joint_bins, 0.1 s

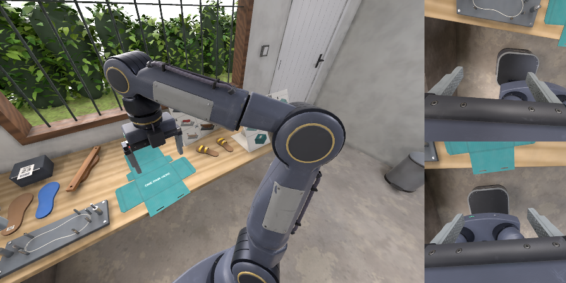R joints -30 11 9 79 -18 102 37, 363 -102 342, 0 0 -100, 0 -100 0, 110. L joints -5 6 2 77 -20 99 4, 402 291 319, 0 0 -100, 0 -100 0, 110. Torso joints 405. Base. Head -36 40. Camera 41 -50 649, 62 -45 -64, -58 -81 0

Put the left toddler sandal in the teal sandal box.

128 128 128 128 128 128 128 255 128 128 128 128 128 128 128 255 128 131 104 130 128 128
